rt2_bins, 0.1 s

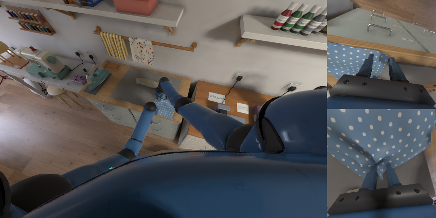R 662 -105 883, 11 20 -97, -53 84 11, 29. L 520 -21 902, 35 -4 -94, 43 90 12, 44. Base. Camera 92 -15 1715, 47 -11 -88, -23 -97 0

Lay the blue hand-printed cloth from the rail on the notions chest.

0 128 128 128 128 128 128 175 128 128 128 128 128 128 136 128 128 128
